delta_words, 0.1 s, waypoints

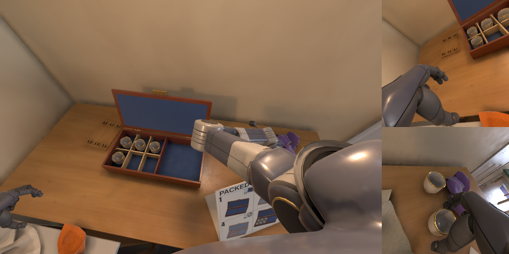R 408 724 398, 0 100 0, 89 0 45, 77, tips 15 0 124, 24 92 125, 7 92 126, -10 40 66, -21 39 59. L -528 551 76, 0 100 0, 13 0 -99, 72, tips 15 -3 124, 24 -90 126, 7 -91 125, -10 -40 66, -21 -39 59. Base. Head -19 53. Camera 1553, 0 80 60, 100 0 0

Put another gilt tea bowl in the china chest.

R right 1 down 1 close 1t500501500i500500500m500500500r500500500l500500500 L left 1 cw 1 close 1t500499500i500501500m500500500r500500500l500500500 B500500500
